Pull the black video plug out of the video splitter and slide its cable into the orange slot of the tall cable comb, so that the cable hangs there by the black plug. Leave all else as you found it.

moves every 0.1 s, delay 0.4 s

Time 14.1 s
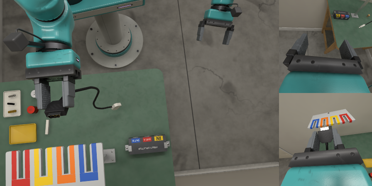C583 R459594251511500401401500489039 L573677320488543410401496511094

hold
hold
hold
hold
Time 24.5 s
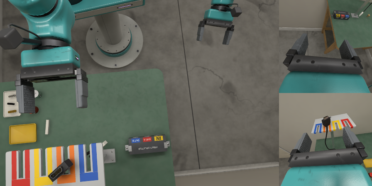C583 R461588250511503401401500489094 L573677320488543410401496511094

hold
hold
hold
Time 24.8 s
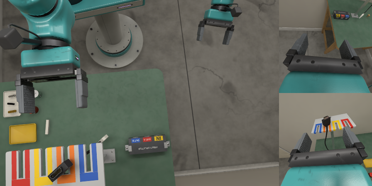C583 R461588250511503401401500489094 L573677320488543410401496511094

hold
hold
hold
hold
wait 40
done
